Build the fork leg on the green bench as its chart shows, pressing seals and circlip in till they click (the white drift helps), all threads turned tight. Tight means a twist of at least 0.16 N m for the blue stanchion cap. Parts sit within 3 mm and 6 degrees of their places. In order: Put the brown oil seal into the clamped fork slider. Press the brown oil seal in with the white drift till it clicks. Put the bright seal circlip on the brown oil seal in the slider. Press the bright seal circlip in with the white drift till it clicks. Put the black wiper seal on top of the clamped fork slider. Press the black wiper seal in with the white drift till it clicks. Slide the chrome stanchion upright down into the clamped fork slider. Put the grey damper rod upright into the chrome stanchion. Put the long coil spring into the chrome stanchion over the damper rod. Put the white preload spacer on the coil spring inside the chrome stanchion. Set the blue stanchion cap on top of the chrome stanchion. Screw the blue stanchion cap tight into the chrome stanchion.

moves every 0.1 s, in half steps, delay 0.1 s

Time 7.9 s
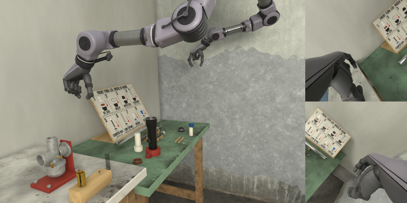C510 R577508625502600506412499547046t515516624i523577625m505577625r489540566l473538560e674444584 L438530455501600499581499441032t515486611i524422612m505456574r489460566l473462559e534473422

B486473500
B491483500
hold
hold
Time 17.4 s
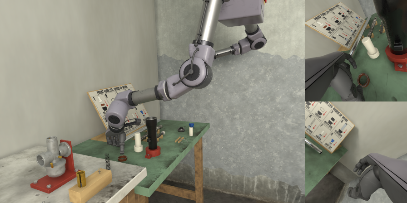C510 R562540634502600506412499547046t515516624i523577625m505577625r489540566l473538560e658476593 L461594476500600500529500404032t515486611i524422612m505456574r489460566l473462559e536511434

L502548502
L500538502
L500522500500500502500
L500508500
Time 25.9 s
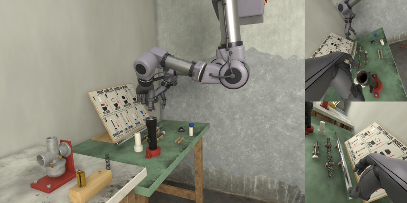C510 R503571586500600497406499465046t515516624i523577625m505577625r489540566l473538560e590511553 L496551479499600496509496401030t516485609i524422610m505457574r489460566l473463559e572513435

B481529561
B478533569
B476535573
B476536575
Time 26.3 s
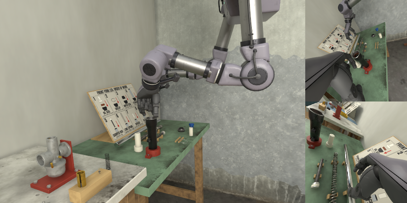C510 R486571545501600497416499446046t515516624i523577625m505577625r489540566l473538560e580511535 L503551439500600496531496405030t516485609i524422610m505457574r489460566l473463559e584513416

L502500500 B476535573
B478532569
B481528560
B485523550
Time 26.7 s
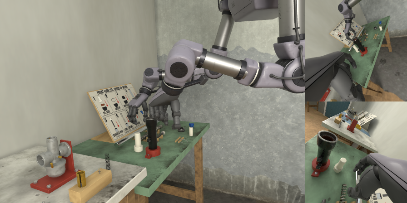C510 R480571511502600497427499432046t515516624i523577625m505577625r489540566l473538560e572511515 L514551410501600496547496412030t516485609i524422610m505457574r489460566l473463559e601513399

B488518538
B493511523
B497505510
hold
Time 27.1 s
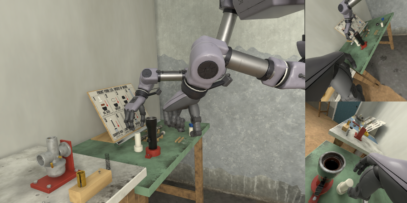C510 R479571496502600497433499426046t515516624i523577625m505577625r489540566l473538560e571511507 L521551397501600496554496416030t516485609i524422610m505457574r489460566l473463559e608513394

hold
hold
hold
R502512498504502502500
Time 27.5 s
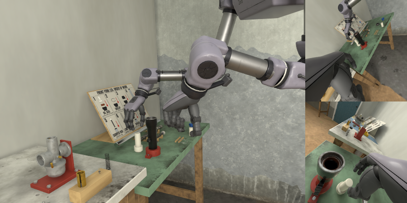C510 R479571497502600497432499426046t515516624i523577625m505577625r489540566l473538560e571511508 L521551398501600496554496416030t516485609i524422610m505457574r489460566l473463559e608513394

R504522498506502502500
R504518496
R500506498
hold
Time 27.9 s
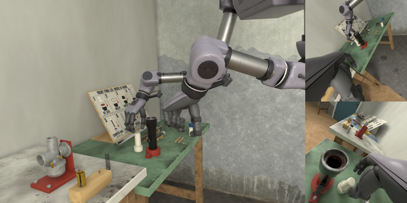C510 R479574496501600500432500427046t515516624i523577625m505577625r489540566l473538560e571511506 L521551398501600496554496416030t516485609i524422610m505457574r489460566l473463559e608513394

hold
R500516500500500502500
R500534500
R500546500
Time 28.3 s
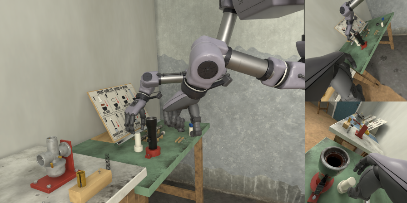C510 R479578496500600500432500427046t515516624i523577625m505577625r489540566l473538560e571511506 L521551398501600496554496416030t516485609i524422610m505457574r489460566l473463559e608513394

R498548500502502500500
R498548500
R500546500
R500540500
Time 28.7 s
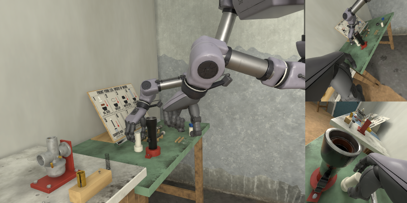C510 R479588496500600500431500427046t515516624i523577625m505577625r489540566l473538560e567510505 L521551398501600496554496416030t516485609i524422610m505457574r489460566l473463559e608513394

R500530500
R500516500
hold
hold
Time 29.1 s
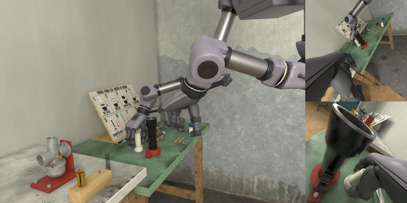C510 R479592496500600501431500427046t515516624i523577625m505577625r489540566l473538560e565510505 L521551398501600496554496416030t516485609i524422610m505457574r489460566l473463559e608513394

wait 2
Rt500501500i500498500m500499500
Rt500504500i500495500m500496500
hold
Rt500504500i500495500m500496500
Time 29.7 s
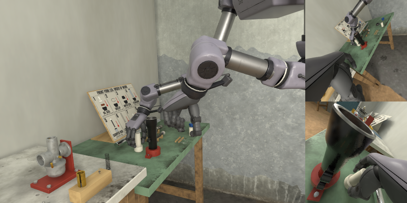C510 R479592496500600501431500427040t515519624i523573625m505574625r489540566l473538560e566510505 L521551398501600496554496416030t516485609i524422610m505457574r489460566l473463559e608513394

Rt500503500i500495500m500496500
Rt500503500i499495500m500496500
Rt500503500i499495500m500496500
Rt500503500i499495500m500496500
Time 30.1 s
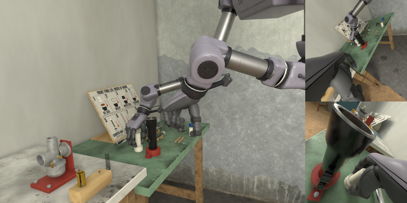C510 R479592496500600501431500427031t516522624i522568625m505569625r489540566l473538560e566510505 L521551398501600496554496416030t516485609i524422610m505457574r489460566l473463559e608513394

Rt499504500i499494500m500496500
Ri499494500m500496500
Rt500504500i499494499m500496500
Rt500499500i500499499m500496500
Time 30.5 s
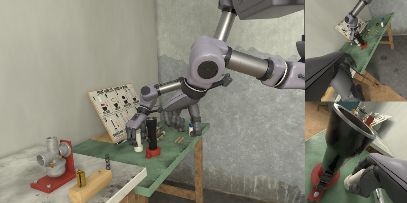C510 R479592496500600501431500427024t515525624i522562626m505565625r489540566l473538560e566510505 L521551398501600496554496416030t516485609i524422610m505457574r489460566l473463559e608513394

Rm500496500
Rm500496500
Rt501508498i500496499m500499499r500500499l500500499
Rt502520495i499491498m500495497r500500497l500500497
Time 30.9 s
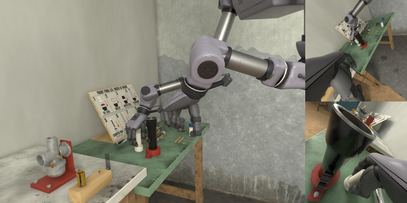C510 R479592496500600501431500427024t515523624i522562625m505562625r489540566l473538560e566510505 L521551398501600496554496416030t516485609i524422610m505457574r489460566l473463559e608513394

Rt503528491i499488496m500491495
Rt502522494i499489497m500491496r500500497
R500498500t502519495r500500497l500500498
R500482500r500500497l500500498
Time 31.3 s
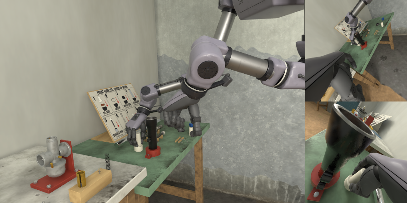C510 R479592496500600501431500427020t515527624i522562625m505562625r489540562l473538557e566510505 L521551398501600496554496416030t516485609i524422610m505457574r489460566l473463559e608513394

R498462500500498500500m500492497r500500497l500500498
R496438506500494498500r500500497l500500498
R495416510498490494500t502520494i499489496m500491496l500500498
R497402514499488488500t502523493i499487496m500490496r500501498l500501498
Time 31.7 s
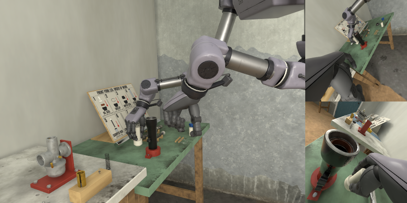C510 R478580497501600500434501425020t515527624i522562625m505563625r489540559l473538554e568511506 L521551398501600496554496416030t516485609i524422610m505457574r489460566l473463559e608513394

R501396514499486486500t502526492i499486495m500488495r500501498l500501498
R509394515499482486500t503527491i499485495l500501498
R519394513499480486500i499485494r500501499
R532398508499478486500m500487494l500501499
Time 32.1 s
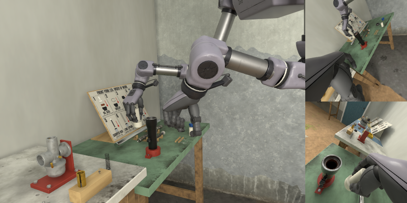C510 R481558500511599501444507417020t514527624i522562625m505563625r488541557l473539552e566509512 L521551398501600496554496416030t516485609i524422610m505457574r489460566l473463559e608513394

R542410494499480490500
R552440467498486504500r500502499l500501499
R559476441497492516500
R554502433497496518500
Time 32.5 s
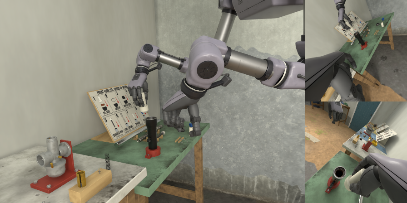C510 R491544494508600501453505412020t514527624i522561625m505562625r488543556l472540551e574512509 L521551398501600496554496416030t516485609i524422610m505457574r489460566l473463559e608513394

R537512444497500516500
R516508469497500510500
hold
R500500502500500500500
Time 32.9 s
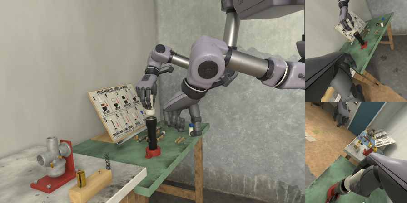C510 R496546487500600500453500412020t514527624i522561625m505562625r488543556l472540551e582514501 L521551398501600496554496416030t516485609i524422610m505457574r489460566l473463559e608513394

hold
R502502500
R502508500498500500500
R502514500496500498500
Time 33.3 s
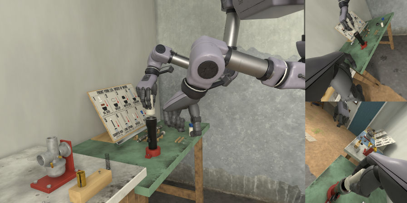C510 R496547487500600500453500412020t514527624i522561625m505562625r488543556l472540551e583514501 L521551398501600496554496416030t516485609i524422610m505457574r489460566l473463559e608513394

R502518502496500498500
R500516500
R500516500
R500516500
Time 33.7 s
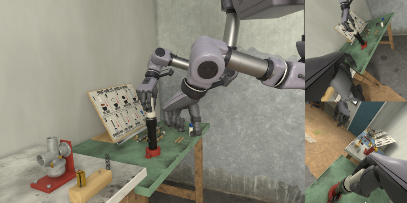C510 R496550487501600498453499412020t514527624i522561625m505562625r488543556l472540551e583514503 L521551398501600496554496416030t516485609i524422610m505457574r489460566l473463559e608513394

R500516500
R500516500
R500514500
R500514500
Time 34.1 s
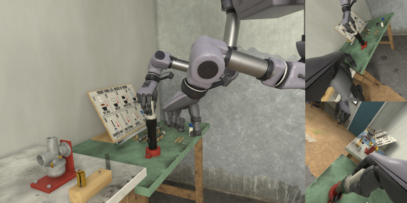C510 R496554487501600498453499412020t514527624i522561625m505562625r488543556l472540551e584514503 L521551398501600496554496416030t516485609i524422610m505457574r489460566l473463559e608513394

R500514500
R500516500
R502520500t505527490m500489495
R502526500t503528490i499487495
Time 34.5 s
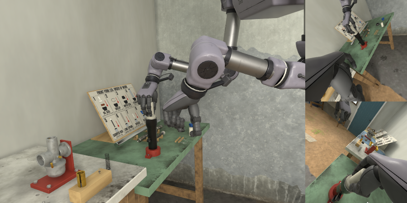C510 R496555487501600498453498412020t515527624i522561625m505561624r488543556l472540551e584514502 L521551398501600496554496416030t516485609i524422610m505457574r489460566l473463559e608513394

R504530500
R504534502
hold
hold
R504516502 L492520502500504504500i500501500
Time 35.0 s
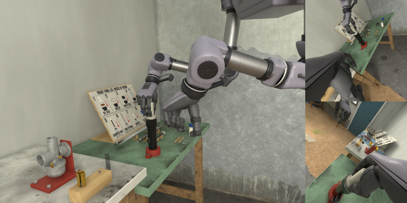C510 R496555487501600497453498412020t515526624i522560624m505561623r488543556l472540551e584514502 L521552398501600496554496416030t516485609i524422610m505457574r489460566l473463559e608513394

R504498502 L482544507502508506500
R504474502 L473564512501512510500
R502452502 L469576514501516512500
R506446500 L471572514501514512500
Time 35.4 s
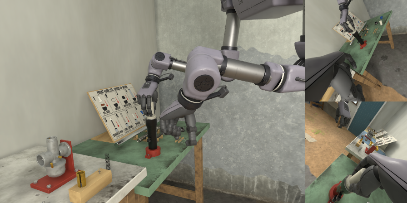C510 R496552487501600498453499412020t514527624i522561625m505562624r488543556l472540551e583514503 L516562400496600497548499412030t516485609i524423610m505457574r489460566l473463559e605514394

R510456499 L475560511501512510500
R510478499500500500500 L488534505
L496512502
Rt504527491m500488495 L500502500500500502500
